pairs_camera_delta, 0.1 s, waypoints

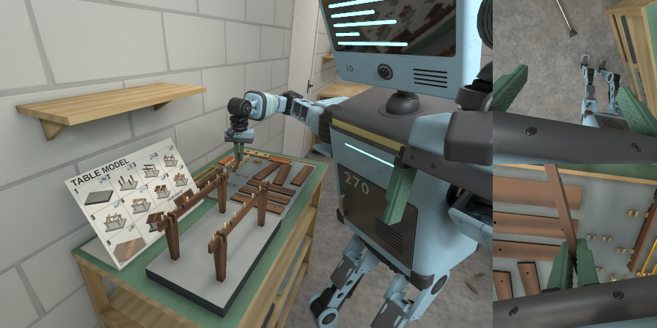R -30 -27 1068, -2 90 43, -99 -8 12, 7. L 199 83 255, -1 90 43, -40 -40 82, 110. Base. Camera 621, 1 -90 -43

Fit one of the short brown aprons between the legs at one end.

R: position x=+22 y=-10 z=-49 rotation rx=+0.1 ry=-5.9 rz=-2.8 grip=-7 | L: position x=+0 y=+0 z=+0 rotation rx=-0.1 ry=+0.0 rz=+0.1 | base forward=+0 left=+0 turn_left=+0.0
